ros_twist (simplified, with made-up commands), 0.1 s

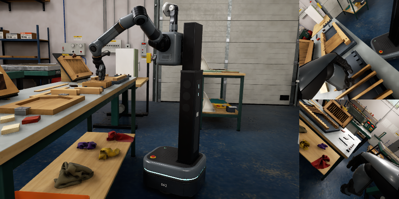R 402 -482 995, 0 1 -100, 87 50 1, 52, tips 17 12 124, 27 81 125, 6 81 125, -16 81 121. L 373 482 902, -8 20 -98, -39 90 22, 14, tips 17 -32 124, 25 -62 125, 6 -63 125, -13 -41 67. Base. Camera -727 1844 1051, 46 -87 -17, -88 -47 2

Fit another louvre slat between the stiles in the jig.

right_twist: {linear: {x: 0.000, y: 0.000, z: 0.000}, angular: {x: 0.00, y: 0.00, z: 0.00}}
right_gripper: {position: 0.052}
right_thumb: {thumb_x: 0.000, thumb_y: 0.000, thumb_z: 0.000}
right_index: {index_x: 0.000, index_y: 0.000, index_z: 0.000}
right_middle: {middle_x: 0.000, middle_y: 0.000, middle_z: 0.000}
right_ring: {ring_x: 0.000, ring_y: 0.000, ring_z: 0.000}
left_twist: {linear: {x: 0.001, y: -0.008, z: -0.044}, angular: {x: 0.00, y: 0.00, z: 0.00}}
left_gripper: {position: 0.014}
left_thumb: {thumb_x: 0.000, thumb_y: 0.000, thumb_z: 0.000}
left_index: {index_x: 0.000, index_y: 0.000, index_z: 0.000}
left_middle: {middle_x: 0.000, middle_y: 0.000, middle_z: 0.000}
left_ring: {ring_x: 0.000, ring_y: 0.000, ring_z: 0.000}
cmd_vel: {linear: {x: 0.000, y: 0.000}, angular: {z: 0.00}}
